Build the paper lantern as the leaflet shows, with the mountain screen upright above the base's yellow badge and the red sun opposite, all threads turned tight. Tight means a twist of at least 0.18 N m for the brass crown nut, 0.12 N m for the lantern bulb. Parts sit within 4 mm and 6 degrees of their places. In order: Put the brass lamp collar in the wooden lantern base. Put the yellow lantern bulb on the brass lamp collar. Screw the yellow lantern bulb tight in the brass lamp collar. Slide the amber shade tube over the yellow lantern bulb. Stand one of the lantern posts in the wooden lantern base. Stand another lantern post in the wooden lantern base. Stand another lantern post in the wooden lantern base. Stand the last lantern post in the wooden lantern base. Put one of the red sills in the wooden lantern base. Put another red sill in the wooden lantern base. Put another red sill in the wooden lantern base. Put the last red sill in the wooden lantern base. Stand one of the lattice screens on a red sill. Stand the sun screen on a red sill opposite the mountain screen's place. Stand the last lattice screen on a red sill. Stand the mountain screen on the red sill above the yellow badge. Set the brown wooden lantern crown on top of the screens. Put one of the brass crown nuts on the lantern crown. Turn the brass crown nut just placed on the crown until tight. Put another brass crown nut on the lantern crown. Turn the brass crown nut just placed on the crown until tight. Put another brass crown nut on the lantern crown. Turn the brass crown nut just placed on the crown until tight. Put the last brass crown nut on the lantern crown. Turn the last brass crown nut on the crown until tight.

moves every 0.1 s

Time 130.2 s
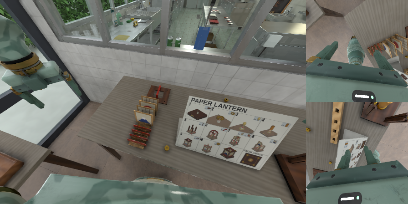C550 R633583287503600501531500405042e637534214 L414575309500600500586500550110e365532257

R461500513500482500500
R461501512501482500500
R460501512501483500500
R460502512500483500500
R460503511500482500500
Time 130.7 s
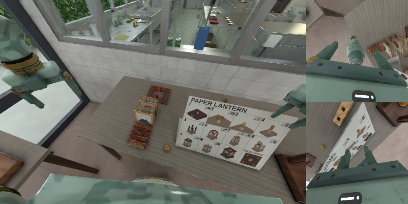C550 R614583293504600503558500418042e638539225 L414575309500600500586500550110e365532257

R461504510501482500500
R461505510501482500500
R460507509501482500500
R459509509501482500500e494511530
R460510508501482500500
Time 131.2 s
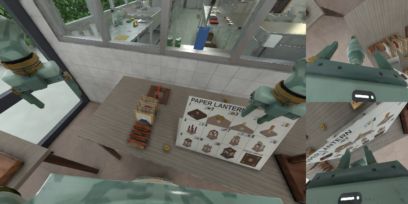C550 R590588298503600506584500446042e636547241 L414575309500600500586500550110e365532257

R460511508501482500500
R460511507500483500500
R459510506501482500500
R459510506501482500500
R459511505501482500500
